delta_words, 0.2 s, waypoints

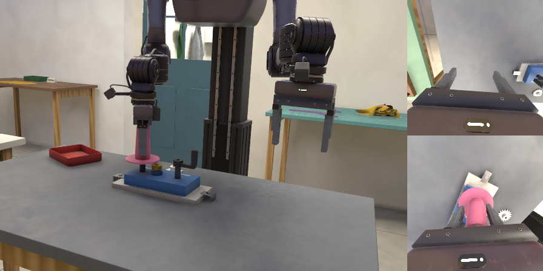R -153 252 974, 0 100 0, -14 0 99, 52. L 202 161 730, 0 100 0, -90 0 45, 87. Base. Camera 362, 1 21 98, 100 -5 0

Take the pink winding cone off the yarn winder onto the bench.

R right 0 close 33 L right 0 close 33
